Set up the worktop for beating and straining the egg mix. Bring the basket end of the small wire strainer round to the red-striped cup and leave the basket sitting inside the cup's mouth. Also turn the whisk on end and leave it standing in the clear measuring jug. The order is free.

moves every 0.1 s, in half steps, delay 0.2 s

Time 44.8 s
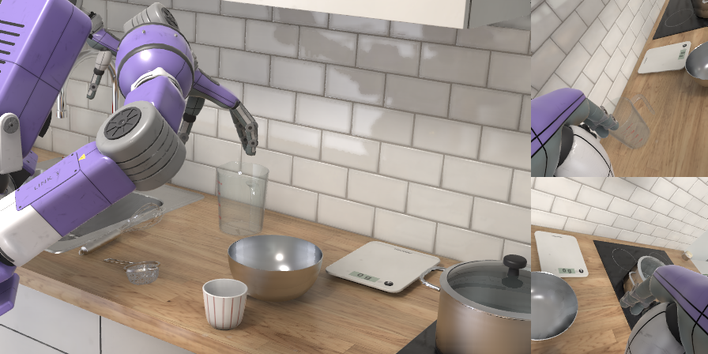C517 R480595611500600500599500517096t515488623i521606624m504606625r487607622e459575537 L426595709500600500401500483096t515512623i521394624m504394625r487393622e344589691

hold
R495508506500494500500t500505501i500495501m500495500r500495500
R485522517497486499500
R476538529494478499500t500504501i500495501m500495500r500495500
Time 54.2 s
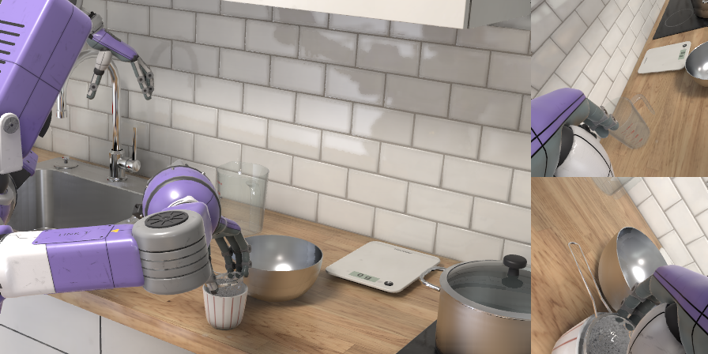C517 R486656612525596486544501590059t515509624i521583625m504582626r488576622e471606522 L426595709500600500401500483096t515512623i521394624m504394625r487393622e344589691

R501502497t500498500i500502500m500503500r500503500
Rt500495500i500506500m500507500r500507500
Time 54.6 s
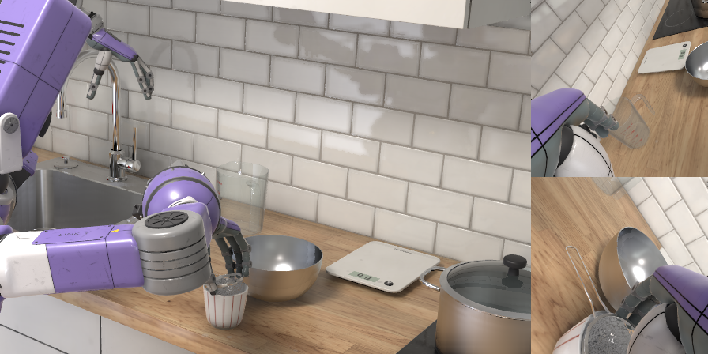C517 R486656612525596487544501590063t515506624i521585625m504585626r488579622e471607521 L426595709500600500401500483096t515512623i521394624m504394625r487393622e344589691

Ri500502500
hold
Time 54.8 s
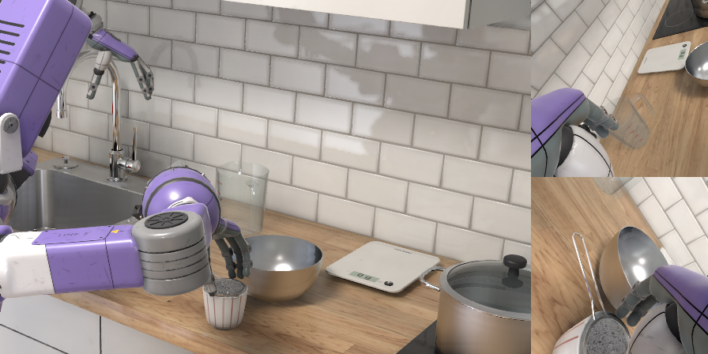C517 R486656612525596486544501590069t515504624i521588625m504588626r488583622e471607521 L426595709500600500401500483096t515512623i521394624m504394625r487393622e344589691

hold
R497486502t500496500i500503500m500504500r500504500 L499516498500506500500t500495501i500505501m500506500r500506500
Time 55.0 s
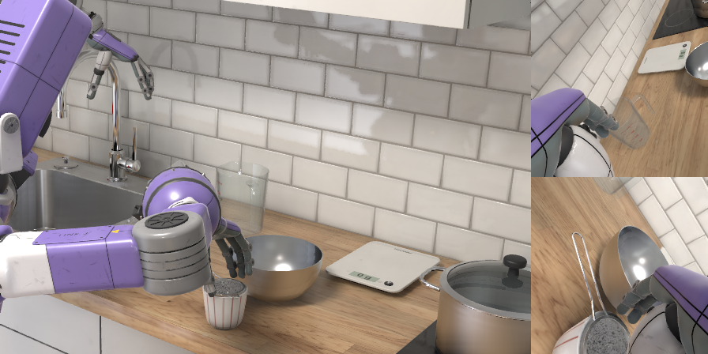C517 R486656612525596486544501590076t515501624i521593625m504592626r488593622e471607521 L426595709500600500401500483096t515512623i521394624m504394625r487393622e344589691

R493468505 L497534495500512500500t500489501i500511501m500511500r500511500
R490452507i500503500 L493556493502520499500t500489501i500512501m500512500r500512500
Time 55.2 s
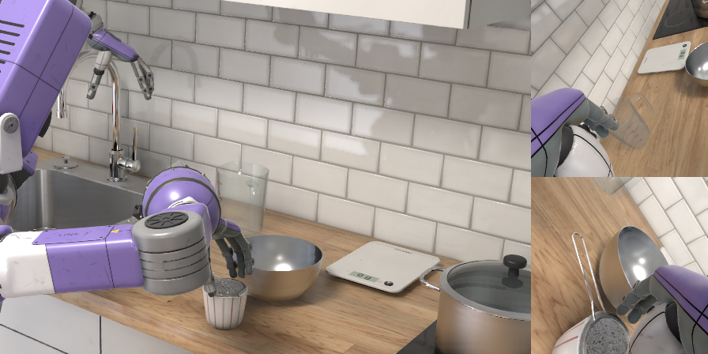C517 R486656612525596486544502590076t515501624i521593625m504592626r488593622e471607521 L426595709500600500401500484096t515512623i521395624m504394625r487393622e344589691

R490438507e491458508 L493574490503528501500t500487500i500512500m500512500r500512500
R493430505 L492582489503532501500t500488500i500511500m500512500r500512500
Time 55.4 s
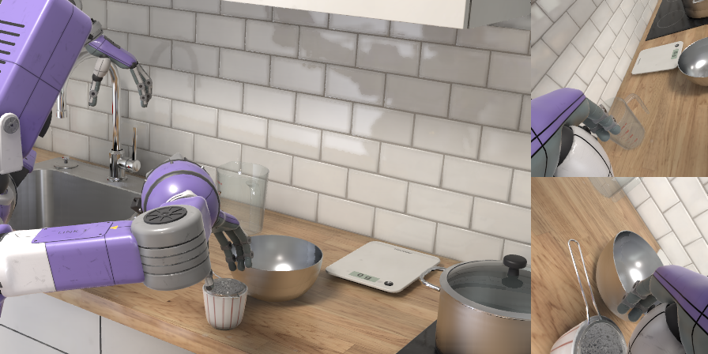C517 R485651612525596486544501590083t515498624i521595625m504596626r488596622e470605522 L425600708501600501401501490087t515504624i521403626m504402625r488402622e343592692

R498424501 L494588487503534501500t500488500i500511500m500512500r500512500
R499432498 L492588489503532501500t500488500i500511500m500512500r500512500
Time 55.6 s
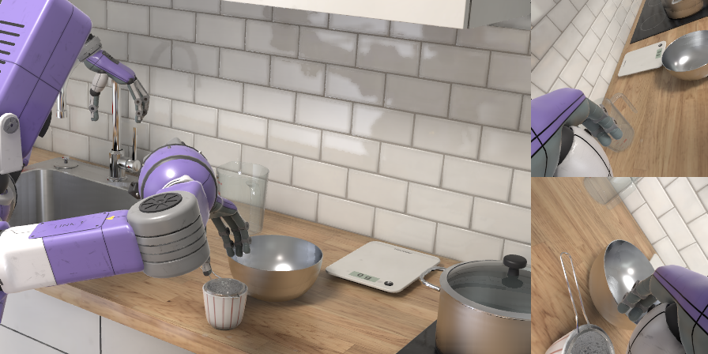C517 R484644613525596486544501590084t515497624i521596625m504596626r488597622e470601522 L425609707501600502400501501072t515497624i521410626m504409625r488409622e341598693

R500442500 L491588487503532501500t500495500i500502500m500501500r500505500
R498458501 L491588487503532501500t501484498i500507499m500503499r500504500
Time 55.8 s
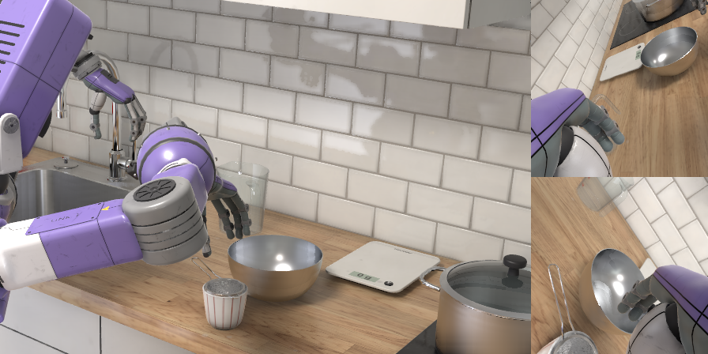C517 R484638613525596486544501590084t515497624i521596625m504596626r488597622e468596523 L424616706501600503401501511061t515491624i521416626m504415625r488415622e338603693

R500470500 L492590489503534501500t500499500i500503500m500503500r500502500
R500486500 L492586489502532499500t500495500i500505500m500504500
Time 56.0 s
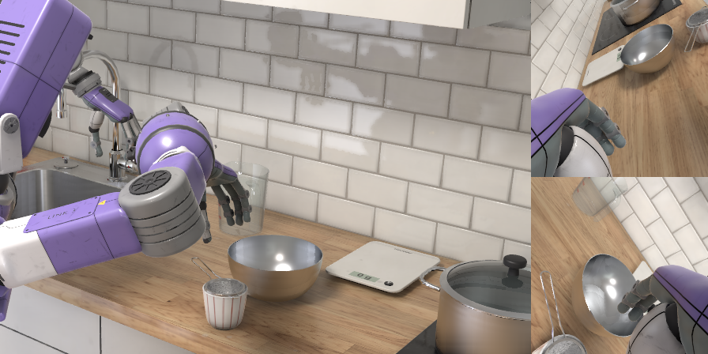C517 R484630613525596486544501590084t515497624i521596625m504596625r488597622e467593523 L423629705501600504404500526050t515485624i521420626m504419625r488421622e335606692

L492586489502532499500t501485497i500511498m500508499
L492576489503528501500t500502500i500499500m500501500
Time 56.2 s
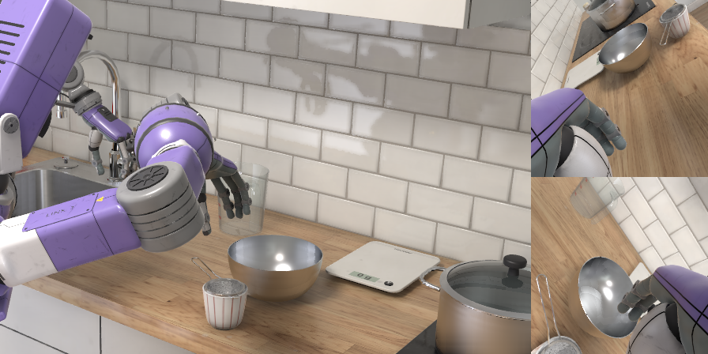C517 R483628613525596486544501590084t515497624i521596625m504596625r488597622e467592523 L422638703502600505408500538042t515480624i521424625m504422625r488422622e333608691

L494562492503522501500
L494544495501516502500
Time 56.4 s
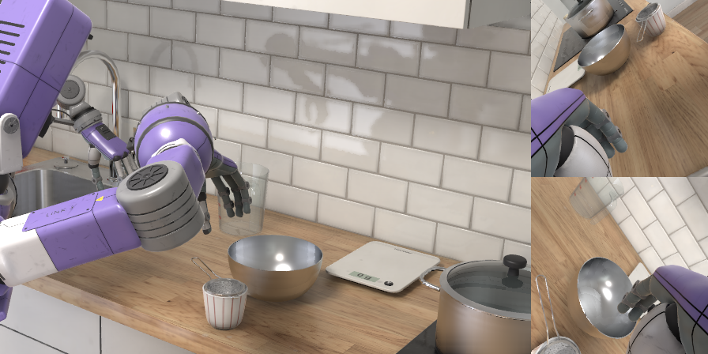C517 R483628613525596486544501590084t515497624i521596625m504596626r488597622e467591523 L421648702503600505413500549029t516472623i521430624m504426625r488423622e332610690

L497528495500512500500i500498500
L499514498
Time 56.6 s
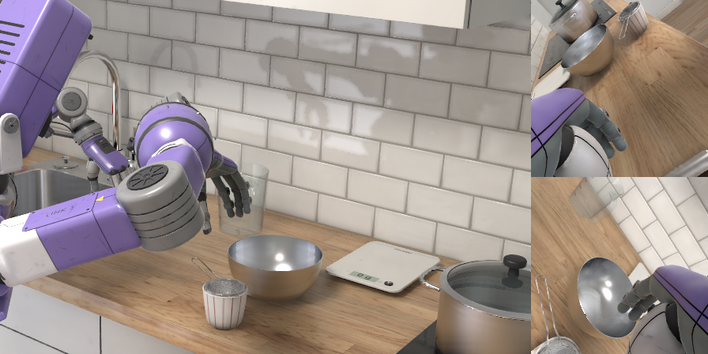C517 R484628613525596486544501590084t515497624i521596625m504596626r488597622e467591523 L421654701503600506417500555041t515480624i521424625m504424625r488423622e332611690

Lt500501500
L500500500
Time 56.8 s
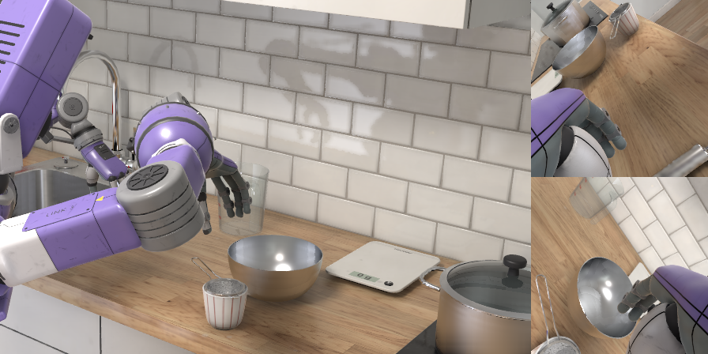C517 R484628613525596486544501590084t515497624i521596625m504596626r488597622e467591523 L420656701503600506418500558043t515482624i521424625m504424625r488423622e332612691

hold
L500502500t500498500i500502500m500503500r500503500
L500514500t500495500i500505500m500505500r500505500
L500526500r500505500
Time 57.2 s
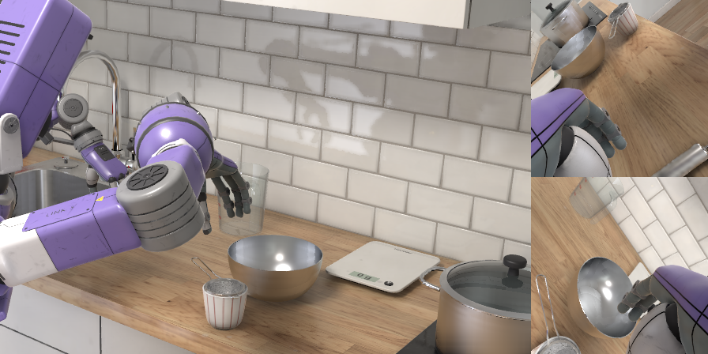C517 R484628613525596486544501590084t515497624i521596625m504596626r488597622e467591523 L420656701504600506419500558044t515482624i521424625m504424625r488423622e332612691

L497540499t500499500i500501500m500501500
L497550499t500495500i500502500m500501500
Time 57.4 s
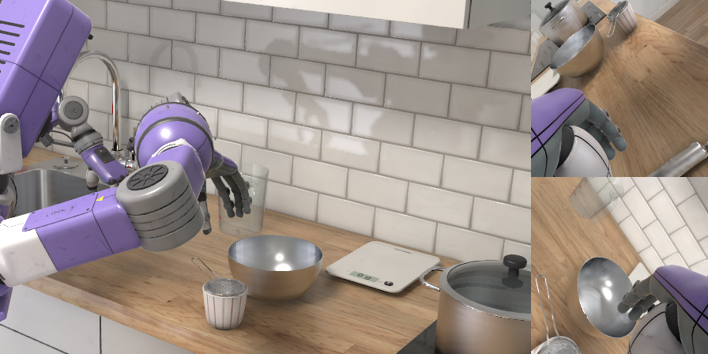C517 R484628613525596486544501590084t515497624i521596625m504596626r488597622e467591523 L420659701504600506419500558037t515479624i521427625m504427625r488426622e332612691

L499548498t499500500i500501500
L500540500t500495499i500504499m500502499
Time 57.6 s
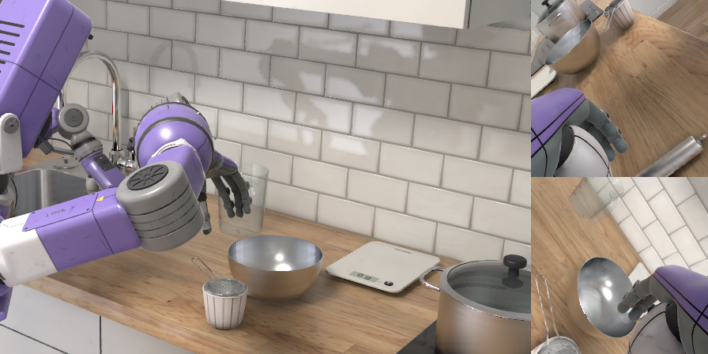C517 R484628613525596486544501590084t515497624i521596625m504596626r488597622e467591523 L420663701504600505419500558036t515478624i521428625m504428625r488428622e332612691

L500530500t500501500i500501500m500501500
L500522500
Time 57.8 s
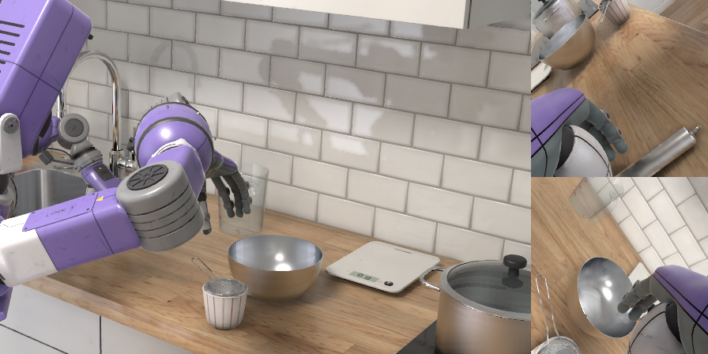C517 R484628613525596486544501590084t515497624i521596625m504596626r488597622e467591523 L420669701504600505419500558033t515477624i521429625m504429625r488428622e332613691

L500512500i500499501
hold
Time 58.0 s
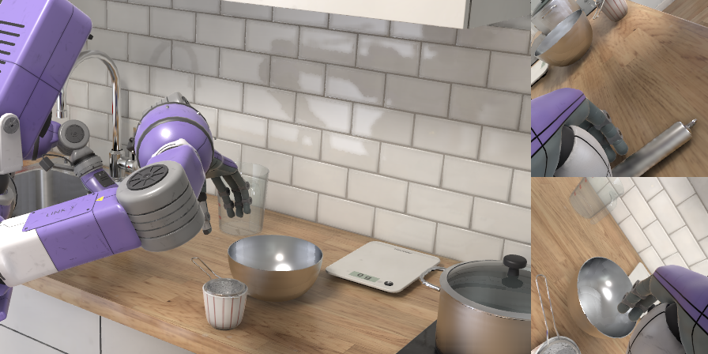C517 R484628613525596486544501590084t515497624i521596625m504596626r488597622e467591523 L420672701503600505419500558031t515476624i521430625m504430625r488428622e332613691

hold
Lt500498500i500503500m500502500r500503500
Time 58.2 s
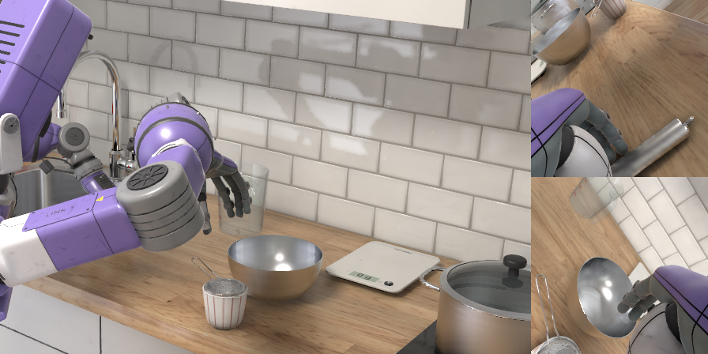C517 R484628613525596486544501590084t515497624i521596625m504596626r488597622e467591523 L420673701504600505419500558033t515477624i521430626m504430625r488428622e332613691

Lt500496500i500506500m500505500r500505500
Lt500496500i500506500r500505500
Lt500496500i500506500m500505500r500505500
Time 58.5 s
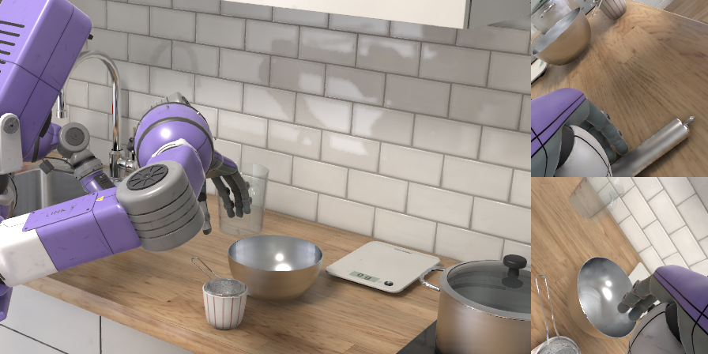C517 R484628613525596486544501590084t515497624i521596625m504596626r488597622e467591523 L420672701504600506419500558032t515477624i521430626m504430625r488429622e332613691

Lt500496500i500506499m500505500r500505500
Li500506499m500505500r500505500
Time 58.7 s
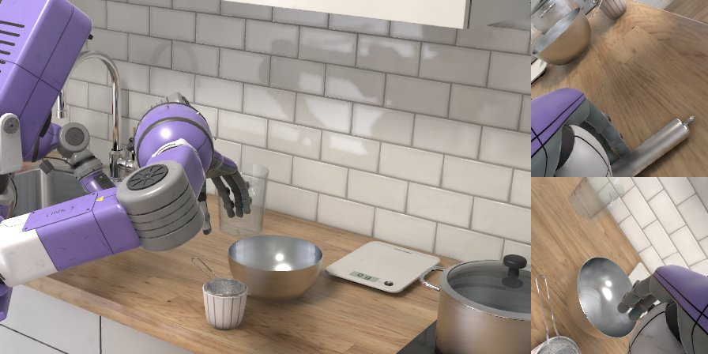C517 R484628613525596486544501590084t515497624i521596625m504596626r488597622e467591523 L420672701504600506419500558024t515473624i521435626m504434625r488433622e332613691

Lt500501500i500501500m500505500r500505500
Lm500505500r500505500
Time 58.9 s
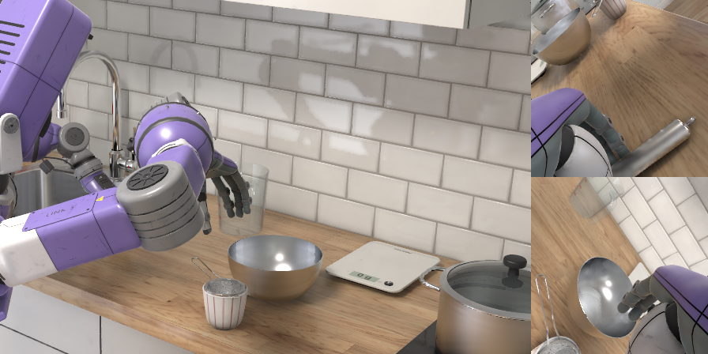C517 R484628613525596486544501590084t515497624i521596625m504596626r488597622e467591523 L420672701504600506419500558019t515472624i521438626m504437625r488437622e332613691

Lm500502500r500505500
Lt500493499i500504499m500500499r500504500
